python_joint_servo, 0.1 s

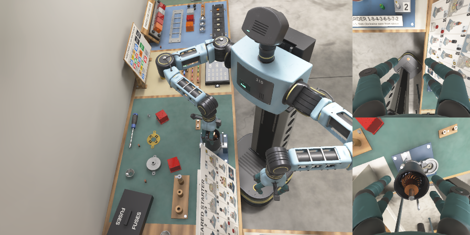R joints 90 32 -95 123 -92 85 63, 339 -51 969, -1 1 -100, -88 -47 0, 78, tips 19 -47 131, 19 47 131, -19 48 131, -19 -48 131. L joints 137 77 -124 118 -76 95 -6, 397 329 1079, 0 -1 -100, 71 -71 1, 50, tips 19 33 131, 19 -33 132, -19 -33 131, -19 34 131. Torso joints 726. Base. Camera 801 520 2124, -28 -53 -80, -76 63 -16
right.servo_j([1.572, 0.562, -1.654, 2.155, -1.608, 1.492, 1.100])
right.gripper.move(0.078)
right.move_thumb(0.019, -0.047, 0.131)
right.move_index(0.019, 0.047, 0.131)
right.move_middle(-0.019, 0.048, 0.131)
right.move_ring(-0.019, -0.048, 0.131)
left.servo_j([2.383, 1.343, -2.169, 2.061, -1.328, 1.657, -0.107])
left.gripper.move(0.050)
left.move_thumb(0.019, 0.033, 0.131)
left.move_index(0.019, -0.033, 0.132)
left.move_middle(-0.019, -0.033, 0.131)
left.move_ring(-0.019, 0.034, 0.131)
torso.move(0.726)
base.move(0.000, 0.000, 0.000)

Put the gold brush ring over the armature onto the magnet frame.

right.servo_j([1.633, 0.564, -1.577, 2.155, -1.503, 1.555, 1.097])
right.move_thumb(0.018, -0.047, 0.131)
left.move_thumb(0.019, 0.034, 0.130)
